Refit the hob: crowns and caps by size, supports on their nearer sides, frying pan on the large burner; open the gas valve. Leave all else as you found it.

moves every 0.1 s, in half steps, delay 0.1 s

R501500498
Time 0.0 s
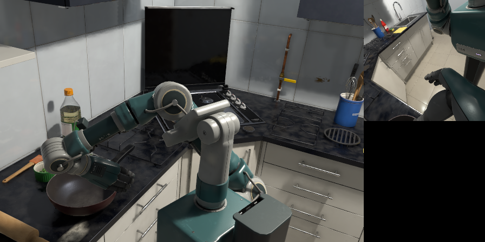C527 R453657463504564576596520478096t515488623i521606624m504606625r487607622l472604602e496592452

R501494498
R502482500e498484500
R502468500e499466502
R502454500e499456502
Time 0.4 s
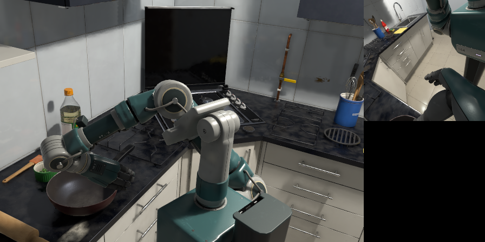C527 R453653463504564576596520478096t515488623i521606624m504606625r487607622l472604602e496588452

R501446498e502454501
R501446498e502454500
R501452498e500456500
R502458500e498458500
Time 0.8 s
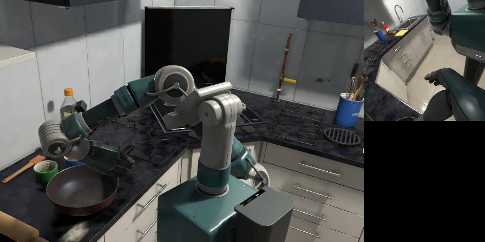C527 R453641463504565576596520478096t515488623i521606624m504606625r487607622l472604602e497578452

R502458500e498458500
R501458498e498458500
R501462498e496460501
R501476498e494468501
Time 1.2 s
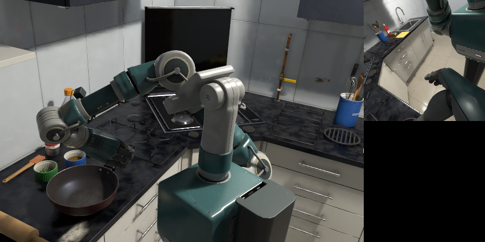C527 R453633463504565576596520478096t515488623i521606624m504606625r487607622l472604602e496569452

hold
hold
hold
hold
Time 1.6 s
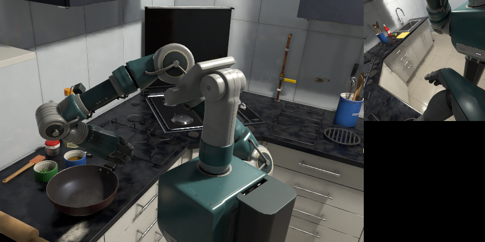C527 R453633463504564576596520478096t515488623i521606624m504606625r487607622l472604602e496567452

hold
B501499500
B503496498
B507490495
B512484491
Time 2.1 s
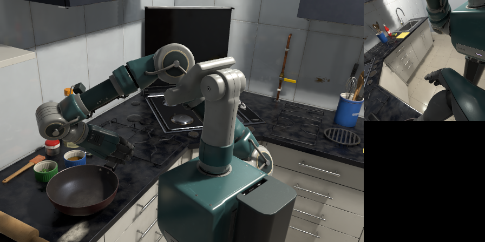C527 R453633464504564576596520478096t515488623i521606624m504606625r487607622l472604602e496567455

R505500505 B518478488
B522472485
B525466482
B528462480
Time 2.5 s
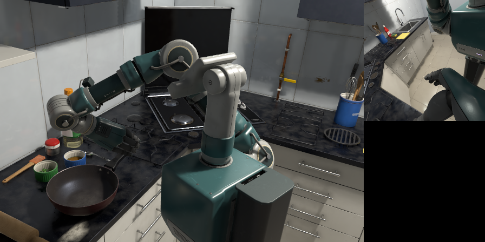C527 R459633483508564576595520474096t515488623i521606624m504606625r487607622l472604602e501567470

B532458477
B535454475
B537450473
B539447472
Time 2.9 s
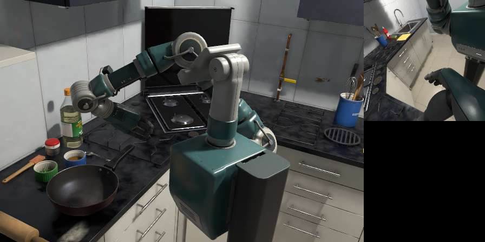C527 R467633508512564575593520468096t515488623i521606624m504606625r487607622l472604602e510567496

B541444471
B542442470
B543441469
B544441468
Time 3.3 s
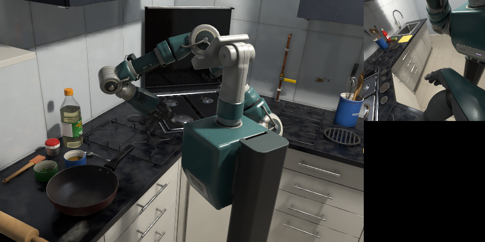C527 R485633547520565574589520459096t515488623i521606624m504606625r487607622l472604602e525567527

B544441469
B543442469
B542443470
B541445470
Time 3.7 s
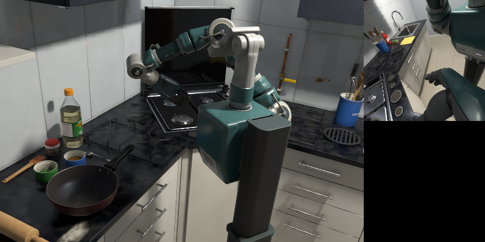C527 R502633577526565572585520452096t515488623i521606624m504606625r487607622l472604602e542567557

B539447472
B537450474
B534454476
B531458477
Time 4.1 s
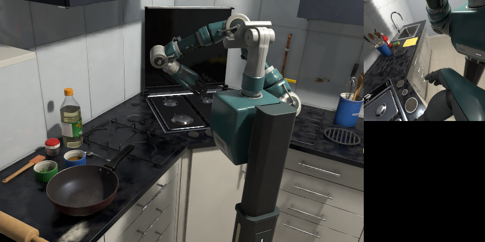C527 R522633606531565570581520445096t515488623i521606624m504606625r487607622l472604602e559567582

B528463480
B525468483
B521473486
B516479488
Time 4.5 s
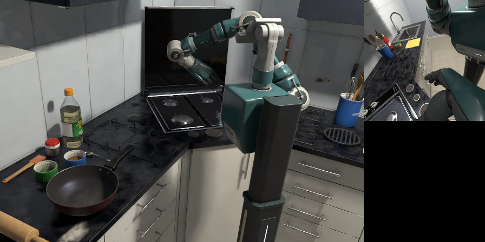C527 R537633625535565568578520441096t515488623i521606624m504606625r487607622l472604602e572567598

B512484491
B507490495
hold
hold
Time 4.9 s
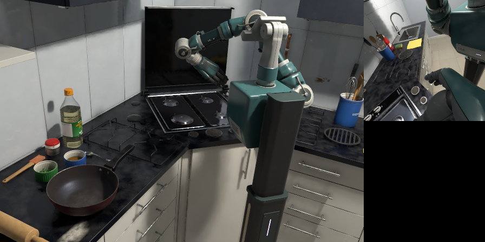C527 R543633632537565567577520439096t515488623i521606624m504606625r487607622l472604602e577567603

hold
B500500500
R503504505496496501500
R504510509490492502500
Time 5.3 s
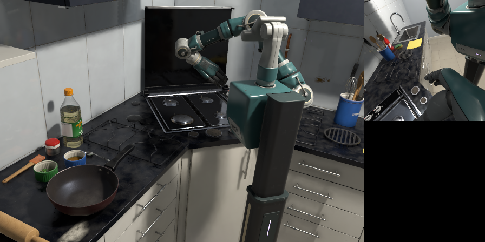C527 R542633632537565567577520439096t515488623i521606624m504606625r487607622l472604602e577567604

R503518514485486506500
R502526518477480508500
R501534520471474509500
R502542524466468512500
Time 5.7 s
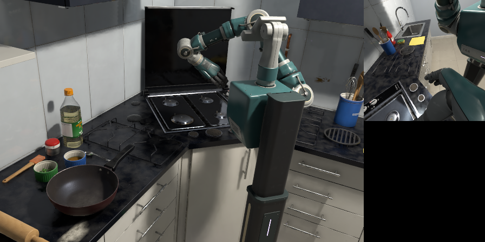C527 R543638635526575561583515446096t515488623i521606624m504606625r487607622l472604602e581568611

R502548526463460515500e548524571
R501554529459454518500e556534579
R498560527456450521500e561542582
R497564523457444525500e569550582
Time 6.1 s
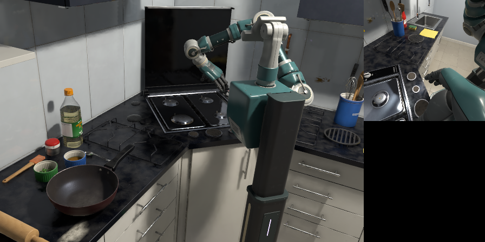C527 R541651642496593537595515473096t515488623i521606624m504606625r487607622l472604602e593575626

R497566519458440529500e577560580
R496566515461436532500e585572578
R497562513466434537500e594580572
R500558510471432542500e602588562
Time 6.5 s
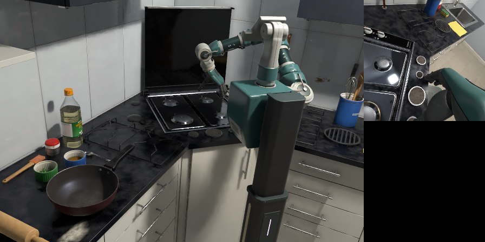C527 R540663645468594506595532506096t515488623i521606624m504606625r487607622l472604602e611589643

R504552509477430543500e607596550
R508548508486430545500e610600537
R514542507497432546500e612600522
R524536504505436546500e614596505
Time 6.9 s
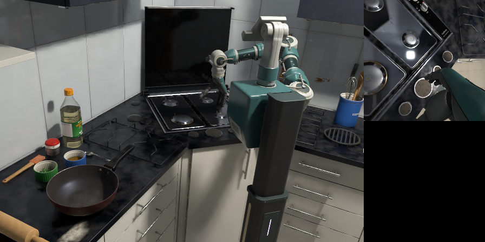C527 R541675647444576468561565546096t515488623i521606624m504606625r487607622l472604602e634610650

R532532505515440544500e617596490
R541528507524444539500e614592476
R547524507531448536500e610578463
R551520506536452530500
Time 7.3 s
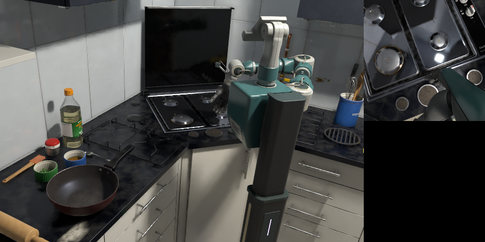C527 R550680648440565454515566574096t515488623i521606624m504606625r487607622l472604602e658628646

R556518503539456523500
R558514500544460518500e590550439
R557514498545464514500e581552435
R557512496543468508500e571534435
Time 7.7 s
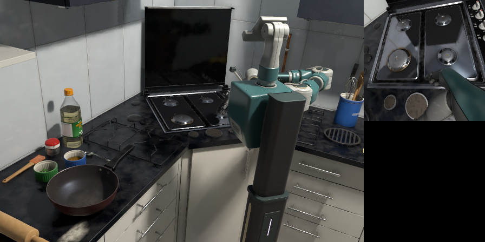C527 R561684649443570457486543589096t515488623i521606624m504606625r487607622l472604602e676638633

R552508495542470504500e563514437
R548508492539474501500e554508442
R541504492534478498500e543498450
R533504492530482497500e535500457
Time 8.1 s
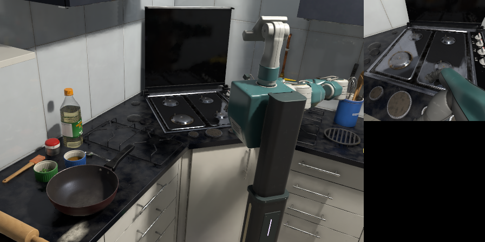C527 R573686649450580468466515593096t515488623i521606624m504606625r487607622l472604602e687640622

R527502493524486498500
R519502493518490498500
R511500495512492497500
R503500497
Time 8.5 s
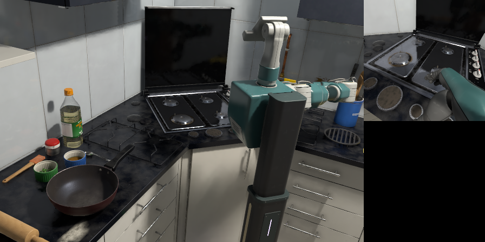C527 R579687649455586478456500590096t515488623i521606624m504606625r487607622l472604602e691639616

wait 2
R499500496
hold
Rm500499500
Ri498500500m500485500r500492501l500499501
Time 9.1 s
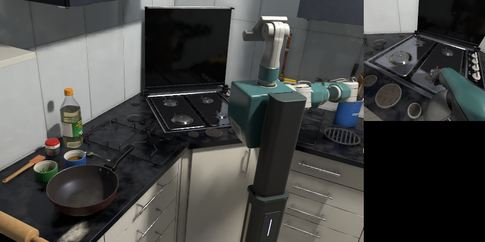C527 R579687649455586478456500590096t515488623i521606624m504606625r487607622l472604602e692639616

Ri496500500m500453485r500462496l502480507
Ri495500500m501445465r502437471l505448498
Rm502458453r502446450l507438471
Ri498500500m502482464r502473451l505458452
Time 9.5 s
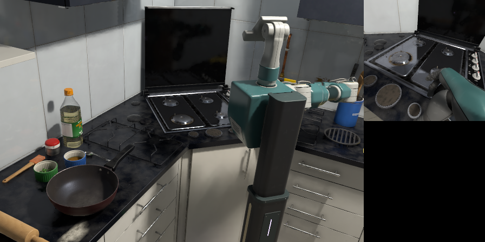C527 R579687649455586478456500590074t515488623i516605624m505549592r489545595l477552600e692639616

Rr501495473l502487461
Rl501500484
Rr500501497l501500498
R497508497t500505501i500495501l500500498
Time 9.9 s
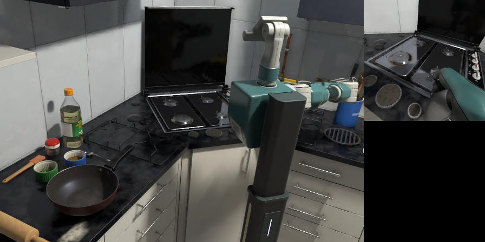C527 R579687649455586478456500590072t515488623i516605624m506543575r490540567l479538562e692639616

R497526497t500511501i500489501
R497550495t500512501i500489501
R496572493t500513500i500488500
R496574493502498500500t500511500i500494500
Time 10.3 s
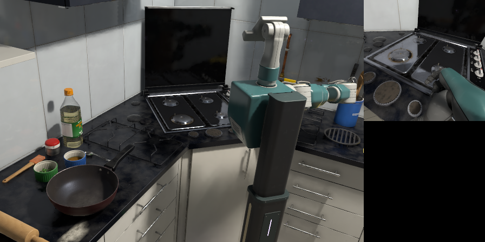C527 R578697648455587478456500590052t515501624i516592625m506543575r490540566l478539560e691643616

R497558495t500506500i500494500
R499536494t500504500i500496500l501500499
Rt500507500i500491500m500500498r500500498l501500498
Rt500502500i500497500m500500499r501500500l501500499
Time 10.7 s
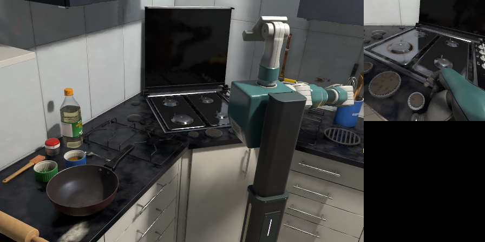C527 R578706648455587478455500590040t515509624i516585625m506543574r490540566l479539559e690646617

Rt500499500i500501500
Rm500500501r500500501l500500501
hold
hold
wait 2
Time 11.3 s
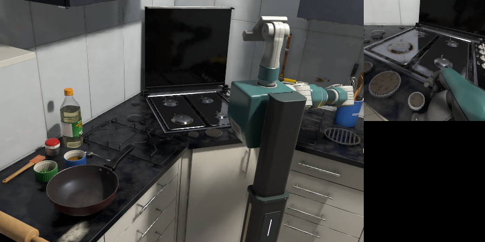C527 R578706648456587478455500590041t515508624i516585625m506543574r490540566l479539560e690646617

R497500497
R495504495
R492508494
R492508494
R492508494
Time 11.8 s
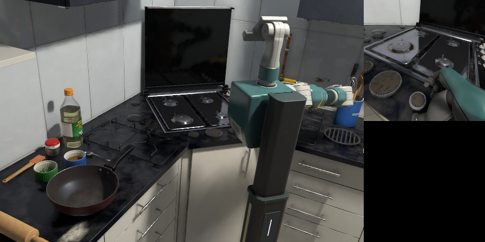C527 R577707647456587478455500590041t515508624i516585625m506543574r490540566l479539560e689647618

R492508494
R493508496
R495508495
R495508495
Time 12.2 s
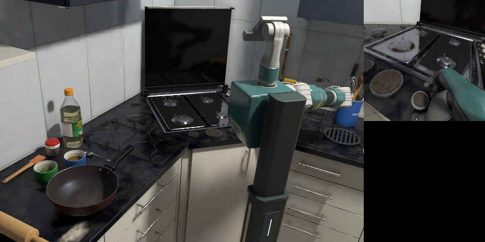C527 R576709647456587478455500590041t515508624i516585625m506543574r490540566l479539560e688649618

R495508495
R495508495
R495508495
R497508497
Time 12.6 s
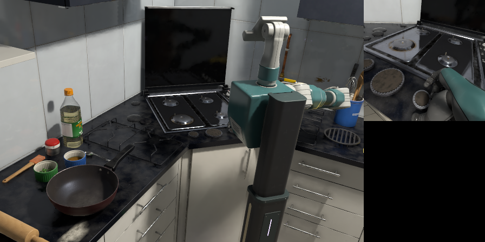C527 R575711646456587478455500590041t515508624i516585625m506543574r490540566l479539560e687650619

R497508497
R499510496
R499510496
R500498498i499500500
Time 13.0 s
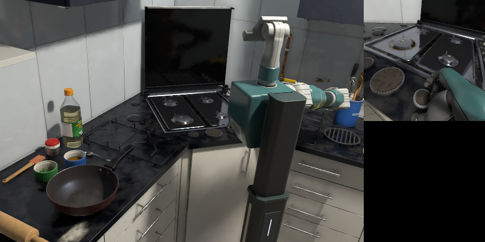C527 R575712646456587478455500589041t517508624i516586625m506543574r490540566l479539560e687651619

R497498497t498500500
hold
hold
hold
hold
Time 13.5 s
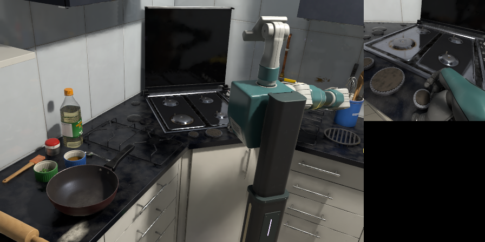C527 R575712646456587478455500590041t515508624i515585625m506543574r490540566l479539560e687651619

R500498498
R500496498t500503500i500496500
Rt500505500i500494500
hold
Rt500504500i500495500
Rt500503500i500495500
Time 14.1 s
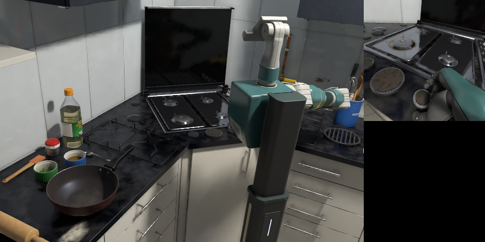C527 R575712646456587478455500590034t515513624i515580625m506543574r490540566l479539560e687650619

Rt500503500i500495500
Rt500504500i500495500
Rt500504500i500495500
Rt500504500i500495500
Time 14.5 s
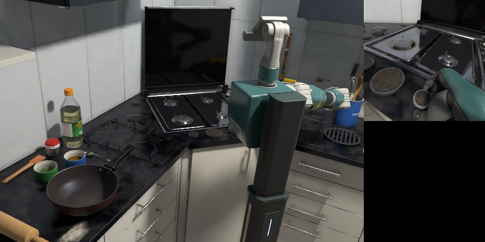C527 R575712646456587478455500590027t515516624i515574625m506543574r490540566l479539560e687650619

Rt500499500i501500500
Rt500505499i501495499m500500499r500500499l500500499
Rt500511498i501490498m500500497r500500497l501500497
Rt501515497i501486497
